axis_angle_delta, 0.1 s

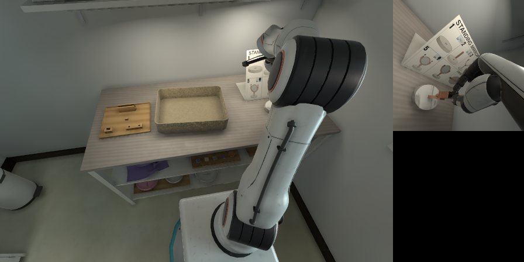R 649 -372 1026, -16 -49 -86, 93 -36 3, 0, tips 18 53 176, 26 82 178, 9 64 90, -14 61 79, -31 59 73. Base. Camera 14 144 1526, 59 -10 -80, -16 -99 0

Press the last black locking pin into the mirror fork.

position: 0.0 0.4 -0.6; rotation: -0.98 0.18 0.00 2.4; thumb: 1.0 3.0 -1.2; index: 0.3 -3.1 -1.4; middle: 0.0 0.0 -0.1; ring: 0.0 0.0 -0.1; little: 0.1 0.0 0.0
base: 0.0 0.0 0.0
